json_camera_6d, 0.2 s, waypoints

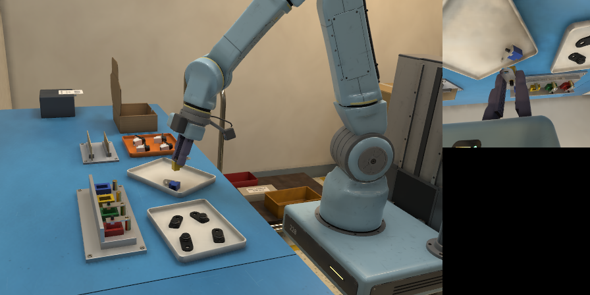R -90 26 936, -33 93 15, 52 31 -79, 15. Camera 419, 5 -94 -34
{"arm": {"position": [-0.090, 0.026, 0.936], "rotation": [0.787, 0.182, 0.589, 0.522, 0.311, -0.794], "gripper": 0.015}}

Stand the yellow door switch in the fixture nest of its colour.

{"arm": {"position": [-0.129, 0.031, 0.896], "rotation": [0.812, 0.198, 0.549, 0.477, 0.318, -0.820], "gripper": 0.009}}
